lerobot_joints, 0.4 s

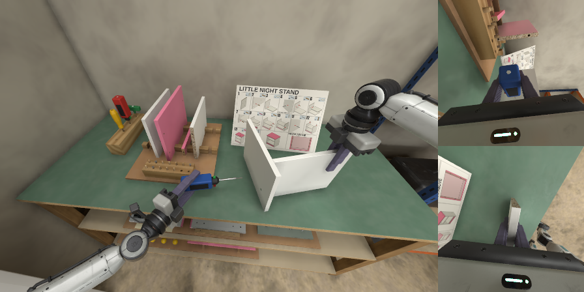R joints 75 47 -70 79 76 -97 105, 544 -332 158, 2 -4 -100, -97 -26 -1, 15. L joints -6 41 -40 112 101 21 20, 486 124 99, 91 -42 -8, 9 1 100, 42. Torso joints 392. Base. Head 6 43. Camera 153 7 585, 72 7 -69, 10 -100 0
{"right_j1.pos": 75.4, "right_j2.pos": 46.7, "right_j3.pos": -70.3, "right_j4.pos": 79.1, "right_j5.pos": 76.0, "right_j6.pos": -97.1, "right_j7.pos": 105.0, "right_grip.pos": 12, "left_j1.pos": -6.0, "left_j2.pos": 40.6, "left_j3.pos": -40.3, "left_j4.pos": 111.8, "left_j5.pos": 100.7, "left_j6.pos": 21.1, "left_j7.pos": 20.4, "left_grip.pos": 33, "t1.pos": 391.8, "forward.pos": 0.0, "left.pos": 0.0, "turn_left.pos": 0.0, "pan.pos": 5.7, "tilt.pos": 43.4}

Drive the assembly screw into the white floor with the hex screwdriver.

{"right_j1.pos": 86.1, "right_j2.pos": 36.9, "right_j3.pos": -80.7, "right_j4.pos": 89.1, "right_j5.pos": 69.8, "right_j6.pos": -108.8, "right_j7.pos": 123.1, "right_grip.pos": 0, "left_j1.pos": -3.9, "left_j2.pos": 57.8, "left_j3.pos": -29.9, "left_j4.pos": 118.5, "left_j5.pos": 115.7, "left_j6.pos": 11.2, "left_j7.pos": 24.7, "left_grip.pos": 25, "t1.pos": 392.8, "forward.pos": 0.0, "left.pos": -0.1, "turn_left.pos": 0.0, "pan.pos": 5.7, "tilt.pos": 43.4}
